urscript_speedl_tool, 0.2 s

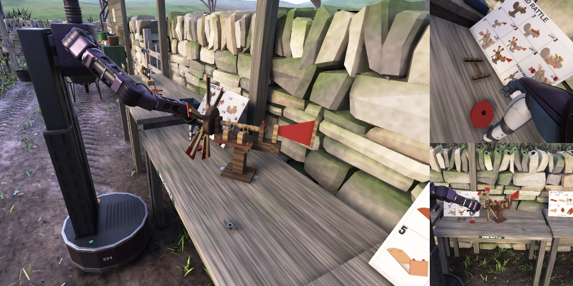R -85 541 1169, 2 100 -4, 61 2 79, 73, tips 13 -4 105, 20 82 106, 5 82 105, -9 34 56, -18 33 50. Base. Camera 617, 1 44 90, 100 -3 0

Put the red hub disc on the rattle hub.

speedl(in_tool([0.005, 0.008, 0.007, -0.02, 0.09, 0.05]), a=5)
rq_move(24)
set_thumb([0.000, 0.000, 0.000])
set_index([0.000, 0.000, 0.000])
set_middle([0.000, 0.000, 0.000])
set_ring([0.000, 0.000, 0.000])
set_little([0.000, 0.000, 0.000])
set_base([0.000, 0.000, 0.00])
